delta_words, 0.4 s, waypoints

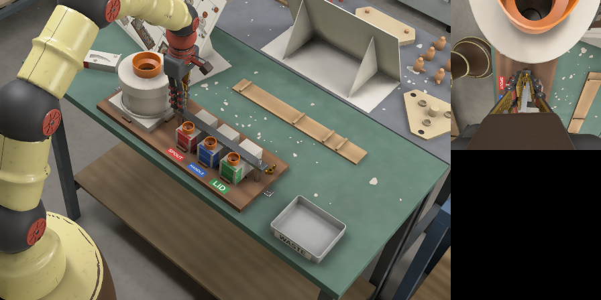R -47 1216 1245, 1 100 0, 55 0 84, 14. Camera 1316, 5 75 66, 100 -6 0

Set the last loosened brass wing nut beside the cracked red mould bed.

R left 1 up 9 away 1 ccw 30 close 6
